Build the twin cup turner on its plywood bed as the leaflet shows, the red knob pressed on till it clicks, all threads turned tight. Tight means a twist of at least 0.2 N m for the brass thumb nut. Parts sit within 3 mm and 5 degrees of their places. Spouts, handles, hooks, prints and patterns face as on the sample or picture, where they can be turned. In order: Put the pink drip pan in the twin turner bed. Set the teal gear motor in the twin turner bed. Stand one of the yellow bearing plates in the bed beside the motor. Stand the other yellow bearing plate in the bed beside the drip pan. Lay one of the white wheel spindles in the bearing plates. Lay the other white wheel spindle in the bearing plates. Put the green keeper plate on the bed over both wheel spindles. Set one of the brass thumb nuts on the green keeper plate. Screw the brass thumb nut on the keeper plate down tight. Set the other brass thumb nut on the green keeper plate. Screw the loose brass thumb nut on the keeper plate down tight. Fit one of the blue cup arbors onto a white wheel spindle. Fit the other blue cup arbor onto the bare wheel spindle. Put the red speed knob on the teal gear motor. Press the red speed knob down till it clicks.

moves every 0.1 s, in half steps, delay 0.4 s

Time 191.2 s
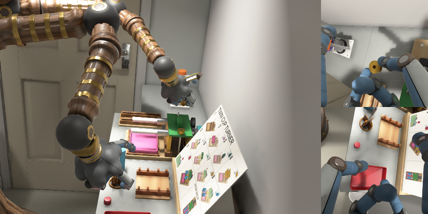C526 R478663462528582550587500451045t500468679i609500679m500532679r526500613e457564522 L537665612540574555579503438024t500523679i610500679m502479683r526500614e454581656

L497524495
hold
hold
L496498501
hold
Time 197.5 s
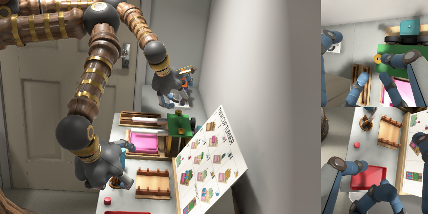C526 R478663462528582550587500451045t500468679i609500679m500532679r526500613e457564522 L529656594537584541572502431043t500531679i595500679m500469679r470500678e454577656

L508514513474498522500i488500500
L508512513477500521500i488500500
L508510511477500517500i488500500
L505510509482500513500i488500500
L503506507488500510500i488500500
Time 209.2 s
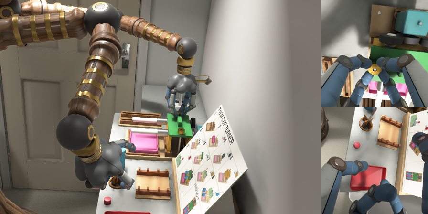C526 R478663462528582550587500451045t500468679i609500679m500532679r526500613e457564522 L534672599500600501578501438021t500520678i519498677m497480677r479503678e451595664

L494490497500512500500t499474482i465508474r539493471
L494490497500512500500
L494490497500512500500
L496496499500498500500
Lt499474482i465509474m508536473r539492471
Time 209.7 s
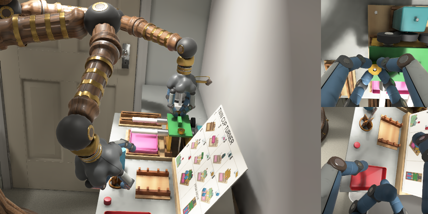C526 R478663462528582550587500451045t500468679i609500679m500532679r526500613e457564522 L534672599500600501573501432021t500520678i519498677m497480677r479502678e451595664

L496496499
hold
hold
L496496499500508500500
L496496499500514500500t499474483i465509475m508536474r539492471
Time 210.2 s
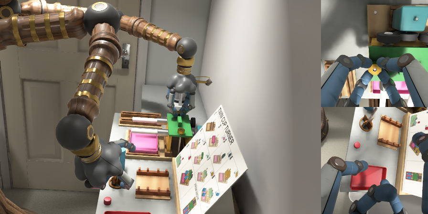C526 R478663462528582550587500451045t500468679i609500679m500532679r526500613e457564522 L534672599500600501573500431021t500520677i519499677m498480677r479502678e451595664

hold
hold
Lt499480488i473503482m506528481r531493479
Lt500493496i490503495m503510495r511497494
Lt500501500i500501500m500499500r499500500
Lt500501500i501501500r499500500
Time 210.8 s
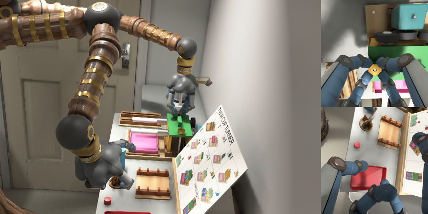C526 R478663462528582550587500451045t500468679i609500679m500532679r526500613e457564522 L534672599500600501569501428021t500520677i519499677m498480677r479502678e451595664

Lt500501500i501501500m501499500r499500500
Lt500502499i502501499m501498499r499499499
Lt500505499i507501499m501494499r495499499
Lt500509500i510501500m502492500r492498500
Lt500507501i509501501m502493501
Li505501501r496499501
Lm501498501
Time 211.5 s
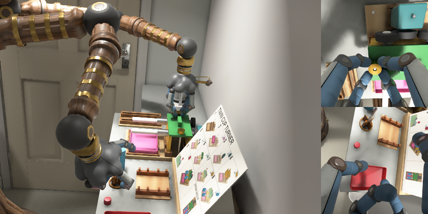C526 R478663462528582550587500451045t500468679i609500679m500532679r526500613e457564522 L534672599500600501569501427027t500523678i522499678m497477678r476502678e451595664

hold
L498494500
L498476500
L496456501
L496446501
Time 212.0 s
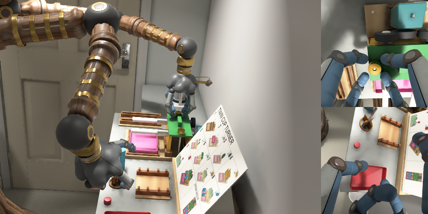C526 R478663462528582550587500451045t500468679i609500679m500532679r526500613e457564522 L533672599500600501568501427043t500532678i532500678m500469678r468501679e452595664

L496452499
L498470500
hold
hold
hold
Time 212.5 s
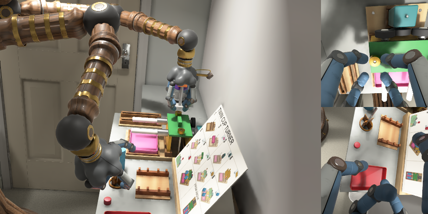C526 R478663462528582550587500451045t500468679i609500679m500532679r526500613e457564522 L533662599500600501568500427044t500532678i532500678m500468679r468501679e452589665

hold
hold
L498500502
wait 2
L498500500
hold
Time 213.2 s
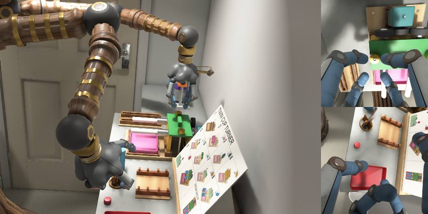C526 R478663462528582550587500451045t500468679i609500679m500532679r526500613e457564522 L533661599500600501568501427044t500532678i532500678m500468679r468501679e452588664

hold
L496488499
L496478499
L498474502
L498476502
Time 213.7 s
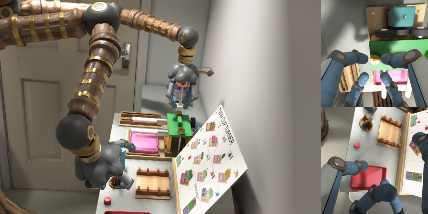C526 R478663462528582550587500451045t500468679i609500679m500532679r526500613e457564522 L534661599500600501568501427044t500532678i532500678m500468679r468501679e452589664

L498484500
hold
hold
hold
L499490522501502494500t500506500i507500500m500493500r494499500
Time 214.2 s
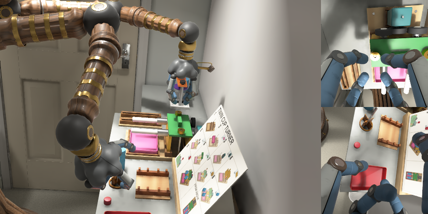C526 R478663462528582550587500451045t500468679i609500679m500532679r526500613e457564522 L533656599500600501568501427044t500532678i532500678m500468679r468501679e452586664

L501482545500502490500t500512500i512500500m500488500r488499500
L504476569498502488500
L505476586498504486500
L507478598498504484500r497500500
L507482602498502486500
L509486602498502488500e460512561
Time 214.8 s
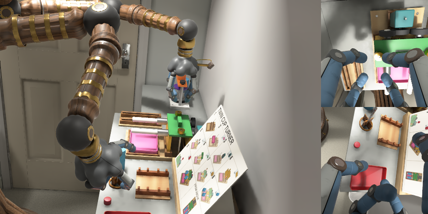C526 R478663462528582550587500451045t500468679i609500679m500532679r526500613e457564522 L534654604504600501568498426055t500538678i537500678m500463679r463500679e450585669

L509488602500502490500
L509490602500502490500
L509492602500502490500
L509494602500500490500
L509494602499500492500
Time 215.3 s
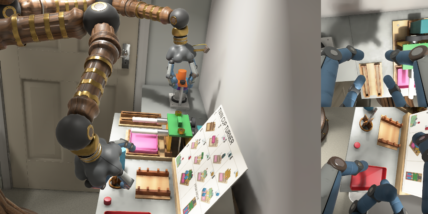C526 R478663462528582550587500451045t500468679i609500679m500532679r526500613e457564522 L537649630518598499564488425067t500544678i544500678m500457679r456500679e438584690

L509496602499502492500
L509498600499502492500
L509498600501500492500
L509496602501500492500
L509496602501502492500
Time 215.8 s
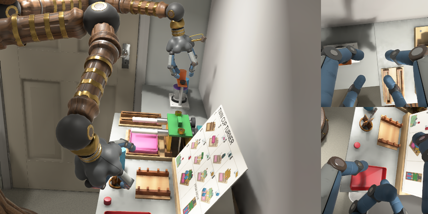C526 R478663462528582550587500451045t500468679i609500679m500532679r526500613e457564522 L541648659526597498562481424067t500544678i544500678m500456679r456500679e426585703

L509496602499502492500
L509498600499500492500
L509500600501500492500
L509508599501500492500
L510516597501500492500
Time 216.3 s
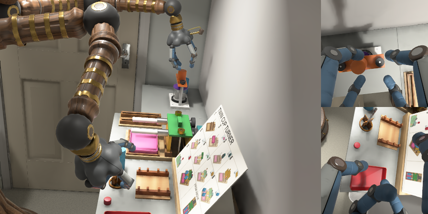C526 R478663463528582550587500451045t500468679i609500679m500532679r526500613e457564522 L544647688533594497559477423067t500544678i544500678m500456679r456500679e418587711

L509534590501500492500
L506554578501500492500
L504570555
L503574533503500496500
L500566512
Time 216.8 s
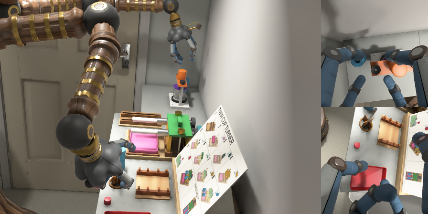C526 R478663463528582550587500451045t500468679i609500679m500532679r526500613e457564522 L548651720539592495556472422067t500544678i544500678m500456679r456500679e416592712

L496548501
L496522497
L496504497
L496498497500500500500
hold
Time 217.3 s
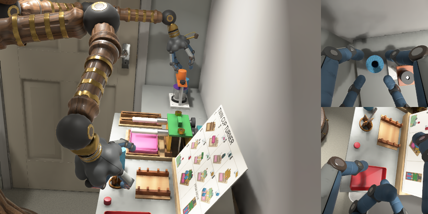C526 R478663463528582550587500451045t500468679i609500679m500532679r526500613e457564522 L550668731542591495555470422067t500544678i544500678m500456679r456500679e417600710

hold
hold
hold
L499494496
L499494494
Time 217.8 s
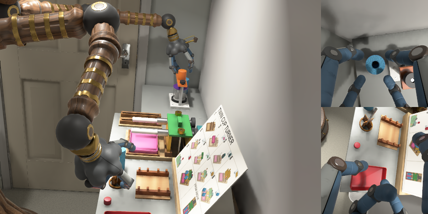C526 R478663463528582550587500451045t500468679i609500679m500532679r526500613e457564522 L549672732542591495555470422067t500544678i544500678m500456679r456500679e417602710

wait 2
L496496497
hold
L496508497500502500500
L496530497500506500500
L496550497500506500500
L498556498498506500500
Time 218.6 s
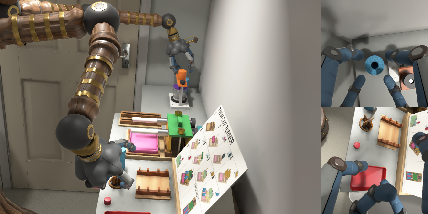C526 R478663463528582550587500451045t500468679i609500679m500532679r526500613e457564522 L550671731542591495555470422067t500544678i544500678m500456679r456500679e418602710

L496552497
L496544497
L496528497
hold
hold
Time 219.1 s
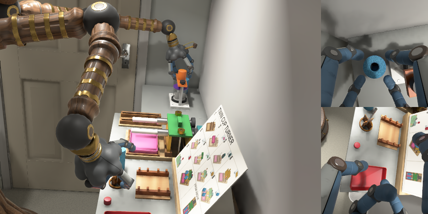C526 R478663463528582550587500451045t500468679i609500679m500532679r526500613e457564522 L550681731542591492552470420067t500544678i544500678m500456679r456500679e420607707

hold
L496496497
Lt500496500i495500500m500505500r505500500
Lt500490500i490500500m500511500r511500500
Lt500495500i496500500m500504500r504500500
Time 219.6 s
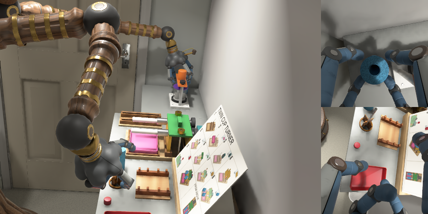C526 R478663463528582550587500451045t500468679i609500679m500532679r526500613e457564522 L550688731542591492551469420067t500544678i544500678m500456679r456500679e421610705

Lt500494498i491500497m500510497r510500497
Lt500486494i478500490m500522490r522500490
Lt500477489i467500483m500534482r533500482
Lt500478489i468500483m500533482r533500482
Lr533500482
hold
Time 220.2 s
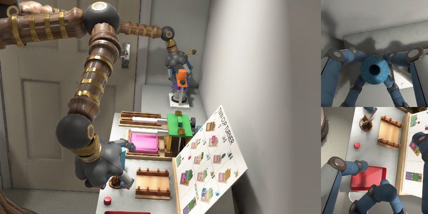C526 R478663463528582550587500451045t500468679i609500679m500532679r526500613e457564522 L550688731542591492552470420054t500537678i537500678m500463679r463500678e421610705

hold
L496474497
L496450497
L496428497
L497416495
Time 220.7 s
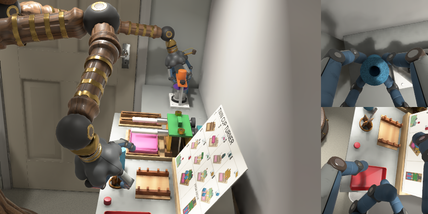C526 R478663463528582550587500451045t500468679i609500679m500532679r526500613e457564522 L550688731542591492552470420051t500535677i535500677m499465678r464500678e421610705

L497408495e504464503
L497410495502502500500e508466499
L496410489502504500500
L494408483504504499500
L490410474508508499500i470502485m501533482r533499482
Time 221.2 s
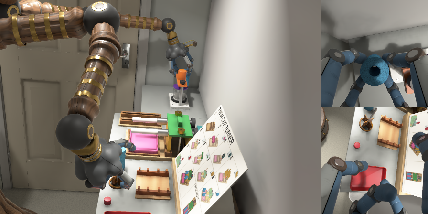C526 R478663463528582550587500451045t500468679i609500679m500532679r526500613e457564522 L550675731542591493552470420051t500535677i535499677m499465678r464500678e419603709

L487412464512512500500
L484420447516518498500
L479430438520522499500
L478446432522524499500
L479458428522524499500
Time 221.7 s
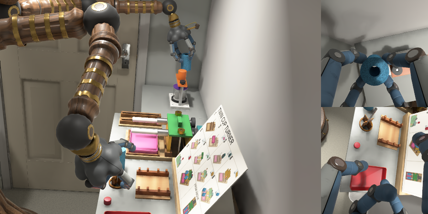C526 R478663463528582550587500451045t500468679i609500679m500532679r526500613e457564522 L549650728542591495548473417051t500535677i535500677m499465678r464500678e415592713

L477472426522524499500
L477480426524526500500
L477484426525526498500
L475486425525526498500
L471490425524526500500
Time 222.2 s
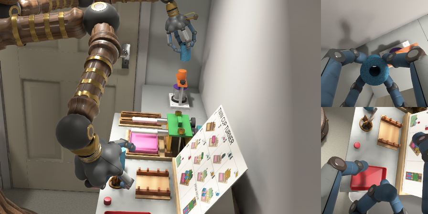C526 R478663462528582550587500451045t500468679i609500679m500532679r526500613e457564522 L544633712543590505530490405051t500535677i535500677m500465678r464500678e409581717

L467494426524526500500
L462498428524524500500e503486496
L460500429524524500500
L457504427524526500500
L455504426525526498500
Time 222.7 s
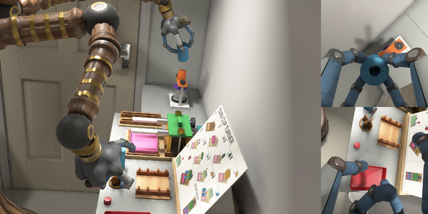C526 R478663463528582550587500451045t500468679i609500679m500532679r526500613e457564522 L538629692548587515506514401051t500535677i535500677m500465678r464500678e406573719

L452506428525524498500
L450508430524524500500
L450508430524526500500
L448510427524526500500i470502485r533498482
L446512429524524500500
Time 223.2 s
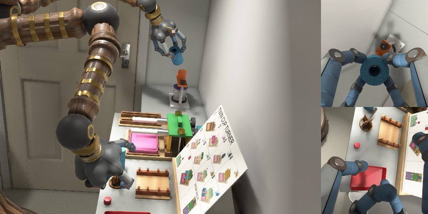C526 R478663463528582550587500451045t500468679i609500679m500532679r526500613e457564522 L527630673554581524483538409051t500535677i535500677m500465678r464500678e405567718

L446514429524524500500e527490480
L446514431524526500500
L444514431524526500500
L442516430526524500500
L442516430527524498500
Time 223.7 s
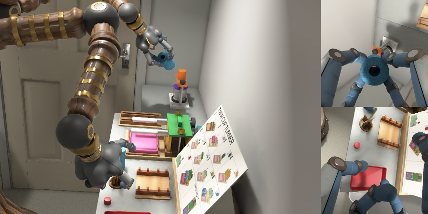C526 R478663462528582550587500451045t500468679i609500679m500532679r526500613e457564522 L512634652562573529462561430051t500535677i535500677m500465678r465499678e409560714

L444516431525526498500
L444516431524524500500
L444516431524524500500
L446518431526524500500
L448522431526524500500
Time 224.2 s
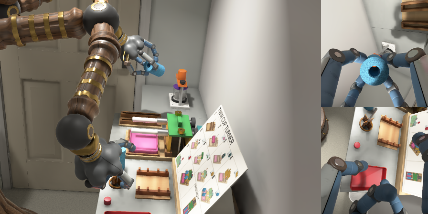C526 R478663462528582550587500451045t500468679i609500679m500532679r526500613e457564522 L498637634570565530450574455051t500535677i535500677m500465678r465499678e417556706

L450528432525526498500m499533481e564520423
L451534434525526498500e563528417
L451538434524524500500e563530406
L456540433526524500500e560536400
L458544433526524500500
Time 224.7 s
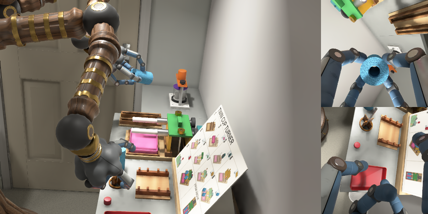C526 R478663462528582550587500451045t500468679i609500679m500532679r526500613e457564522 L484643615578557526444582488051t500535677i535500677m500465678r465499678e433554688

L460550433525524498500
L461554435525524498500
L463556436524524500500
L465558436524524500500
L465560436526526500500e514554397
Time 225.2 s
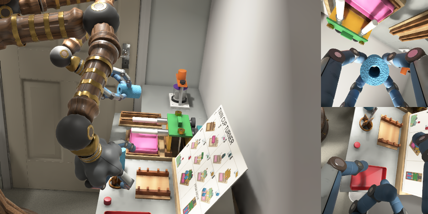C526 R478663462528582550587500451045t500468679i609500679m500532679r526500613e457564522 L472653596585550519447582522051t500535677i535500677m500465678r465499678e450563662

L465558436524526500500e507544398
L471556441522524499500e499518385
L480550448520520499500e491492375
L505530466514514500500e487468413
L527512484506506501500e493462469
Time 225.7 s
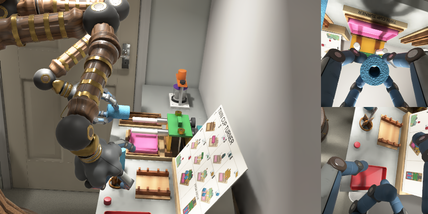C526 R478663462528582550587500451045t500468679i609500679m500532679r526500613e457564522 L462671576589544509459572556051t500535677i535500677m500465678r465499678e459580624

L522502499e498476502
L505500505500500502500e502490512
Le501494506
L498498502
hold
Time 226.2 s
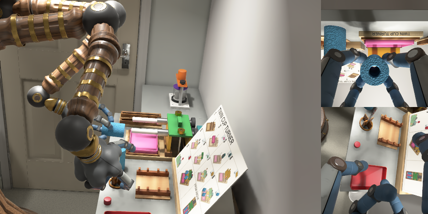C526 R478663462528582550587500451045t500468679i609500679m500532679r526500613e457564522 L462680565591542502469564570051t500535677i535500677m500465678r465499678e457576604

L506500503501500496500
L511500506499498492500
L515502506499498492500
L515502506499500492500
L514500504
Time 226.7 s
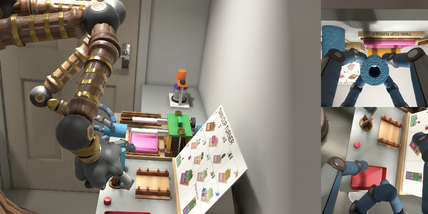C526 R478663462528582550587500451045t500468679i609500679m500532679r526500613e457564522 L463681565590543502468564570051t500535677i535500677m500465678r465499678e457575605

L514498502
L516498502
L518500503i471501486m498533481r533499481
L530498503
L542498502e504484529
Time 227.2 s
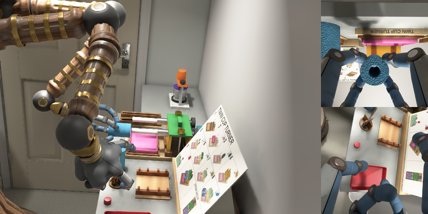C526 R478663462528582550587500451045t500468679i609500679m500532679r526500613e457564522 L467681566593537503472566570051t500535677i535500677m500465678r465499678e457577604

L550498504e503486533
L554498504e502482529
L554496502e500482524
L554496502e500484524
L550498502e501488522
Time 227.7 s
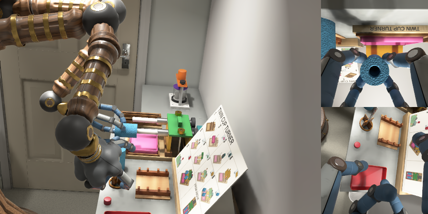C526 R478663462528582550587500451045t500468679i609500679m500532679r526500613e457564522 L475681567593537503472566570050t500535677i535500677m500465678r465500678e457574607

L542498502e501490520
L526498504
hold
hold
hold
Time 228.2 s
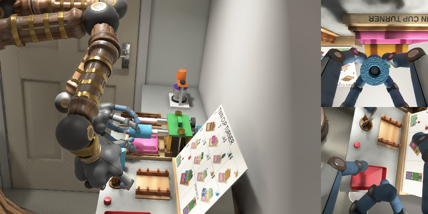C526 R478663462528582550587500451045t500468679i609500679m500532679r526500613e457564522 L489681567593537503472566570050t500535677i535500677m500465678r465500678e457570613

L506498501
L514498502
L516498502
L516498502
hold
hold
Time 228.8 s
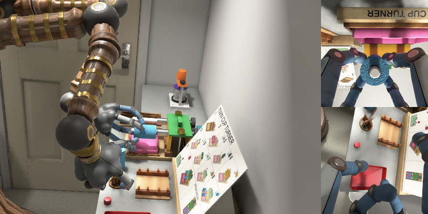C526 R478663462528582550587500451045t500468679i609500679m500532679r526500613e457564522 L492681567593537503472566570050t500535677i535500677m500465678r465500678e458569614

L506498501
L502498502
L496498501
L492498501
hold
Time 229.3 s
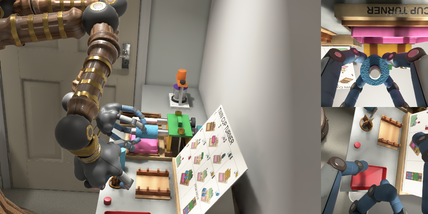C526 R478663462528582550587500451045t500468679i609500679m500532679r526500613e457564522 L494681567593537503472566570050t500536677i535501677m500466677r465500677e457569615

hold
hold
hold
L497498504
L497500506
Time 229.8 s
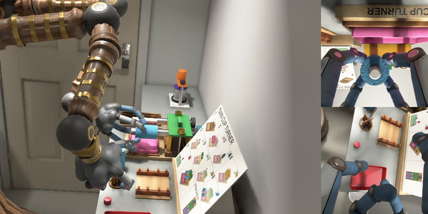C526 R478663462528582550587500451045t500468679i609500679m500532679r526500613e457564522 L493681567593537503472566570050t500536677i535501677m500465677r465500677e458569614

L497500506
hold
hold
Lt500480491i473501488m499529485r530498485
Lt500491496i487500495m499514494r514499494
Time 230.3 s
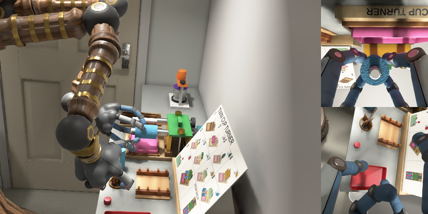C526 R478663462528582550587500451045t500468679i609500679m500532679r526500613e457564522 L493681567593537503472566570051t500536677i535501677m500465677r465500677e457569615

Lt500501500i499500500m500501500r500501500
Lt500501500i501500500m500499500r499500500
Lt500501500i501500500m500499500r499500500
Lt500502499i502500499m500499499r499500499
Lt500503499i503500499m500497499r497500499
Lt500507500i507500500m500492500r493500500
Lt500506501i507500501m500492501r493500501
Lm500495501
Lt500502501i503500501m500498501
hold
